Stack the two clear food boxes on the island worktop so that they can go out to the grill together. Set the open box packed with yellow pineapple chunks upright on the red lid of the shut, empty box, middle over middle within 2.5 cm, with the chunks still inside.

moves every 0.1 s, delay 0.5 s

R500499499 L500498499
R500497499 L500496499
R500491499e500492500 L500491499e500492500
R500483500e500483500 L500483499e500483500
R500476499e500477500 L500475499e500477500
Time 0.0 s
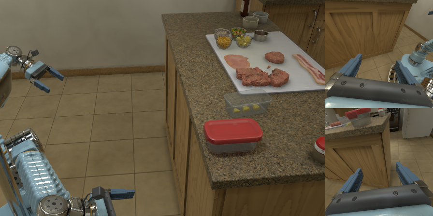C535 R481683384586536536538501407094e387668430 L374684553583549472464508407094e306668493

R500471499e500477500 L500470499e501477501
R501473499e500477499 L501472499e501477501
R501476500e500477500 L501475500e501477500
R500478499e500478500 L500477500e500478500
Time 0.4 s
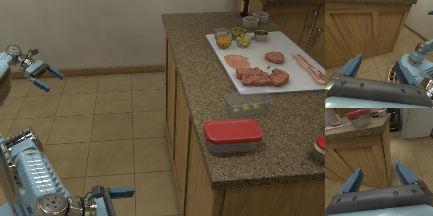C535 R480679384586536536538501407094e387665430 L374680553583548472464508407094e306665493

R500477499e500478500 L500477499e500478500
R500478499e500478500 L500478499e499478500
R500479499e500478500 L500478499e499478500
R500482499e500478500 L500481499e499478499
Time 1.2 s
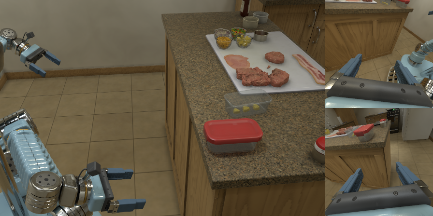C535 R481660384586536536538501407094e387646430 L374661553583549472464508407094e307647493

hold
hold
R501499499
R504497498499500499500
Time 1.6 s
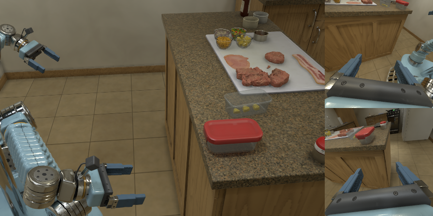C535 R480657384586536536538501407094e387642430 L374659553583549472464508407094e306643493

R510493496498500497500
R520487493495500495500
R530481491493501492500
R541474490491501489500e508494480
R549467491489502486500e509493475
R557460494489502483500e514492472
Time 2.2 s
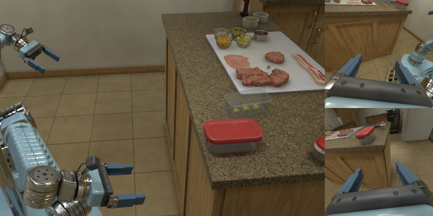C535 R481657383587535535538500407094e387642429 L374658553583549472464508407094e306643493

R564453498489503481500e519492471
R569449504490504479500e523493469
R570445512492505478500e527494468
R570444519495506479500e531495469
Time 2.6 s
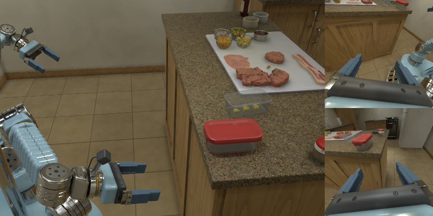C535 R495648380591528531536486408094e391639421 L374658553583548472464508407094e306643493

R567444527498507481500e536496470
R562450533502507484500e539498473
R555458540506507488500e541501476
R550468544509508494500e544503481
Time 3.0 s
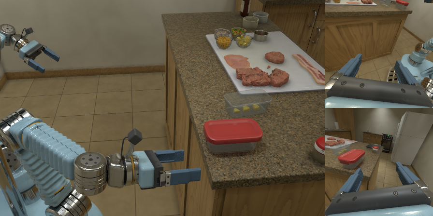C535 R521630381597508525526464411094e401636409 L374658553583548472464508407094e306643493

R543480539513508501500e545505487
R537493531516508508500e545506493
R532506529517507513500e545508499
R526518533516505517500
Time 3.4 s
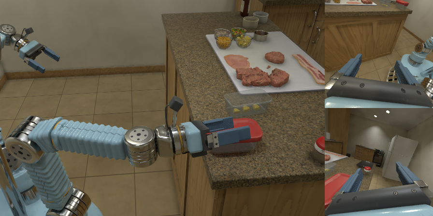C535 R548609392598486516509458410094e417635398 L374658553583548472464508407094e306643493

R519528540515502521500
R511534547513498524500
R503537551511495525500
R496537552509493525500
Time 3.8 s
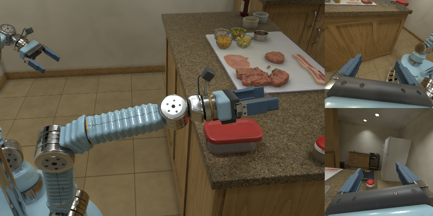C535 R564604406599486504500473404094e431637394 L374658553583549472464508407094e306643493

R490535551506491523500
R485531547504490521500
R483527542503490519500
R483522535503490516500
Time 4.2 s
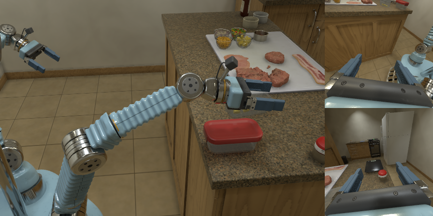C535 R573616425598519502503496400094e451642398 L374658553583549472464508407094e306643493

R485516527502492513500
R488509518501494509500
R493505510
R497501503500499502500
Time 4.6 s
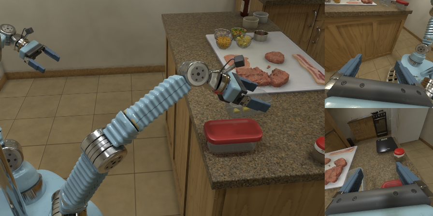C535 R569630446586548516515507401094e460645404 L374658553583549472464508407094e306643493

hold
hold
hold
hold
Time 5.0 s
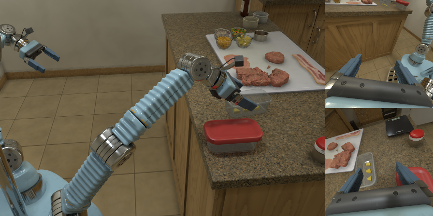C535 R564637456576560525523512403094e463647407 L374658553583549472464508407094e306643493

hold
R499498499
R498497498
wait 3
R501502504500499500460
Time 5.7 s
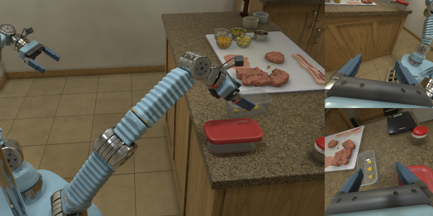C535 R563637457575561526523512404094e463647407 L374658553583549472464508407094e306643493

R503506509501499499460
R506511514501498499460
R508514515501497499461
R511518514500497499500
R514520510500498499500
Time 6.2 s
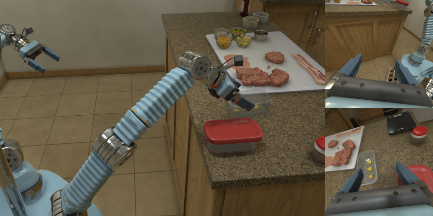C535 R563637456575561526523512404094e463647407 L374658553583549472464508407094e306643493

R515520507500498499500
R515519505
R512515503
R509511502
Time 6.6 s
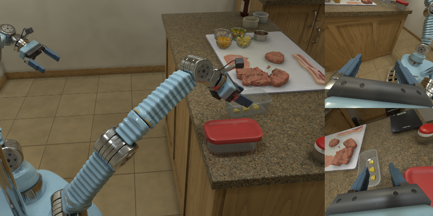C535 R565641461574560528526513404050e464648408 L374658553583549472464508407094e306643493

R506507501
R503503501
R501501500
hold
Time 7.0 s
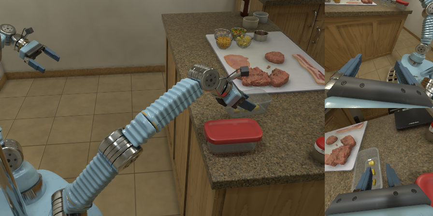C535 R572651465574560530529512405039e468650408 L374658553583549472464508407094e306643493

hold
R499498499500500500461
hold
hold
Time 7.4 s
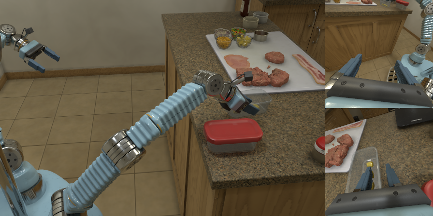C535 R574654466574560530529512405039e469651408 L374658553583549472464508407094e306643493

hold
hold
hold
hold
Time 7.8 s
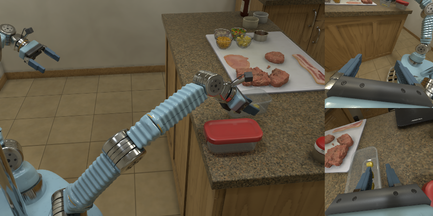C535 R575654466574560530529512405030e469651408 L374658553583549472464508407094e306643493

hold
R499492499
R500484499
R500474500
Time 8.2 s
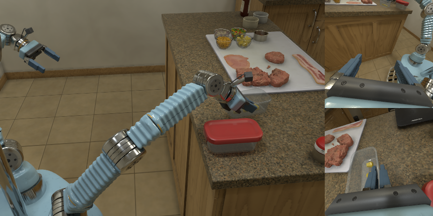C535 R574654466574560530529512405011e469651408 L374658553583549472464508407094e306643493

R499470500
R496472499
R494478498
R495487497
hold
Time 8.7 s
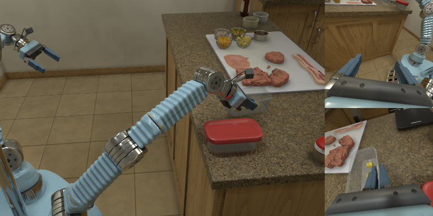C535 R575649466574560530529512405011e471653412 L374658553583549472464508407094e306643493

R499498499
hold
hold
R499498500501500500500
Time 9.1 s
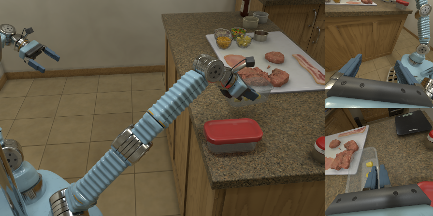C535 R573641466574560530529512405011e474655419 L374658553583549472464508407094e306643493

R499497499
R496493494501501500500
R492488487500502500500
R488482478500503500500
R486480470500504500500
R482482462500505500500
R479487456500505500500
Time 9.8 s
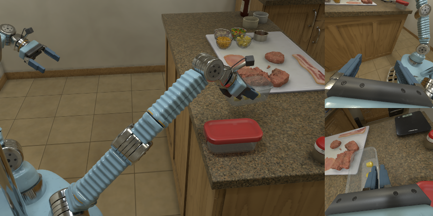C535 R573640465574560530529513405011e473655419 L374658553583549472464508407094e306643493

R476493453500505500500
R476497453500506500500
R476500454500506500500
R477501455500506500500 L500499500
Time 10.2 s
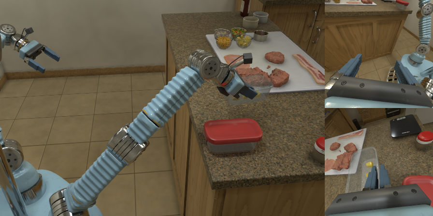C535 R568634456576560527524513404011e468650412 L374658553583549472463508407094e306643493

R480501460500505500500
R485501469500504501500
R489501478500503501500
R492500484500502500500
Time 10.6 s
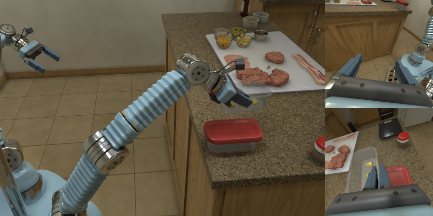C535 R559632437578559521517512402011e451642398 L374658553583549472463508407094e306643493

R495499490
hold
R499498499
hold
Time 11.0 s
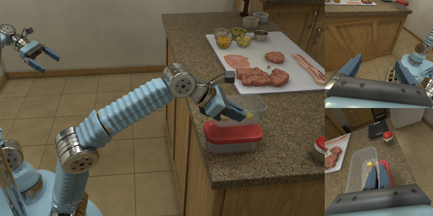C535 R553633424579559516511512401011e440638395 L374658553583549472464508407094e306643493

hold
hold
R499502500
R499506500
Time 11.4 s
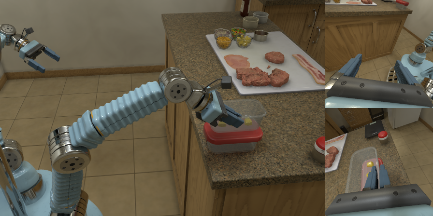C535 R551634420579559515509512401011e436638395 L374658553583549472464508407094e306643493

R499507500
R500506499
R500504499
R499502499
R499500499
hold
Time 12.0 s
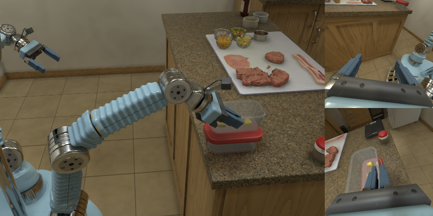C535 R551635420579559515509512401011e435637395 L374658553583549472464508407094e306643493

hold
hold
R499499500500501500529
hold
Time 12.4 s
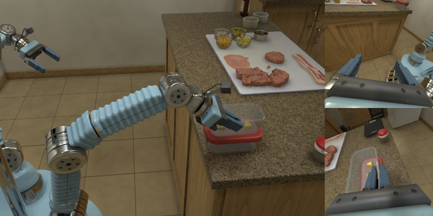C535 R551637420579559515509512401011e434637395 L374658553583549472464508407094e306643493

R499499499500500500500
hold
hold
hold
R499497499
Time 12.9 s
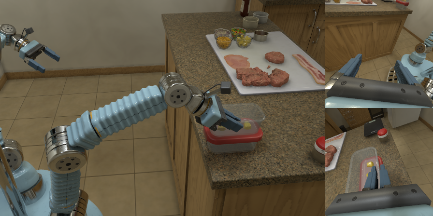C535 R551638420579560514508512401026e434637395 L374658553583549472464508407094e306643493

R496492499
R491486499
R485479498e498500495
R480473497e497500493
R473472496e493500492
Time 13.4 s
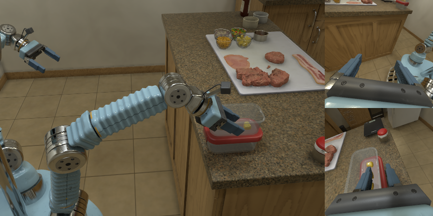C535 R551638420579560514509512401040e434637395 L374658553583549472464508407094e306643493

R466474495500500500540e487500491
R461478495500500500540e481501487
R459484495500500500540e479501484
R463490495500500500539e479502483
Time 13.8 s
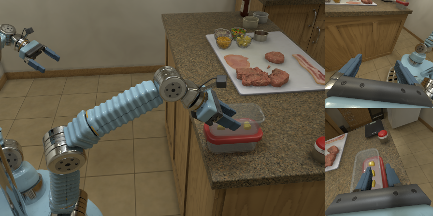C535 R545630419579559515509512401040e433637393 L374658553583549472464508407094e306643493

R469494496
R477497497
R483498498
R490499498e497502494
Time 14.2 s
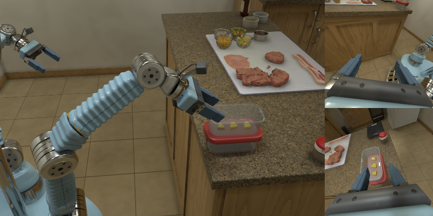C535 R533622418579559515509512401062e428637390 L374658553583549472464508407094e306643493

Re501501496
hold
hold
hold
